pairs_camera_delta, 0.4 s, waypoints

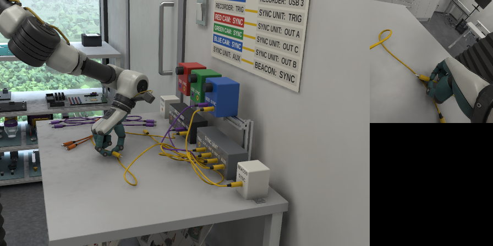R -214 95 1242, 3 97 24, -76 18 -62, 0, tips 17 35 106, 19 51 108, 6 44 64, -10 41 57, -22 41 52. Base. Camera 494, 3 -95 -31

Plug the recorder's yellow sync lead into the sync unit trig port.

position x=+1 y=-6 z=-2 rotation rx=+0.0 ry=+0.0 rz=+0.1 grip=+1 thumb thumb_x=+1 thumb_y=+5 thumb_z=-2 index index_x=+1 index_y=-5 index_z=-3 middle middle_x=+0 middle_y=+1 middle_z=-1 ring ring_x=+0 ring_y=+0 ring_z=+0 little little_x=+0 little_y=+0 little_z=+0 | base forward=+0 left=+0 turn_left=+0.0
